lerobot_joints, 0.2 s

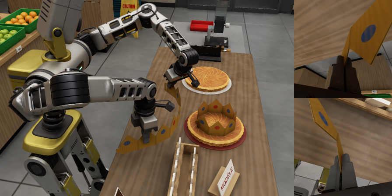R joints 127 26 -128 111 -63 63 32, 395 -108 177, 0 0 -100, 57 -82 0, 1. L joints 115 31 -125 88 115 -102 3, 420 249 186, -37 35 -86, -68 -73 -1, 1. Torso joints 449. Base. Camera 591 -869 892, -20 80 -57, 97 24 -1
{"right_j1.pos": 127.5, "right_j2.pos": 26.3, "right_j3.pos": -128.2, "right_j4.pos": 111.1, "right_j5.pos": -63.0, "right_j6.pos": 62.7, "right_j7.pos": 32.4, "right_grip.pos": 1, "left_j1.pos": 114.8, "left_j2.pos": 30.9, "left_j3.pos": -125.0, "left_j4.pos": 87.6, "left_j5.pos": 114.8, "left_j6.pos": -101.6, "left_j7.pos": 3.4, "left_grip.pos": 1, "t1.pos": 448.8, "forward.pos": 0.0, "left.pos": 0.0, "turn_left.pos": 0.0}

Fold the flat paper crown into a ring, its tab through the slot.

{"right_j1.pos": 125.0, "right_j2.pos": 26.0, "right_j3.pos": -126.7, "right_j4.pos": 107.0, "right_j5.pos": -63.4, "right_j6.pos": 64.7, "right_j7.pos": 36.8, "right_grip.pos": 0, "left_j1.pos": 116.5, "left_j2.pos": 34.8, "left_j3.pos": -125.5, "left_j4.pos": 94.3, "left_j5.pos": 118.0, "left_j6.pos": -100.6, "left_j7.pos": 12.1, "left_grip.pos": 0, "t1.pos": 448.8, "forward.pos": 0.0, "left.pos": 0.0, "turn_left.pos": 0.0}
